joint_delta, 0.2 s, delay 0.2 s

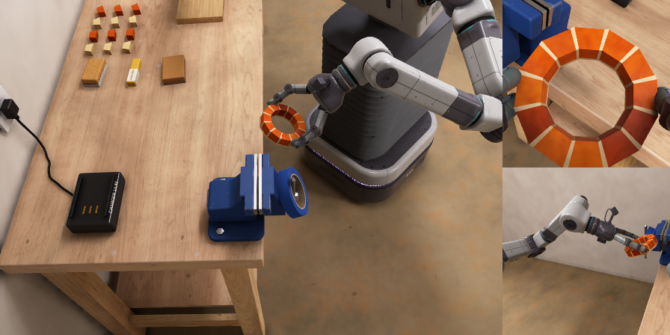R joints 48 67 0 123 -42 54 -120, 460 -165 330, 23 97 -7, 96 -24 -12, 126, tips 0 -75 146, 12 74 147, -12 74 147. L joints 69 53 -31 115 -123 65 -53, 690 176 127, 80 -35 -49, -27 -93 23, 100, tips 0 60 146, 12 -57 147, -12 -58 147. Torso joints 121. Camera 1191 672 978, -34 -45 -82, -71 70 -8

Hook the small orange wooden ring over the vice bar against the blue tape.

R504501497499500500500500 L291653628476674170372485t500472500i500522500m500521500
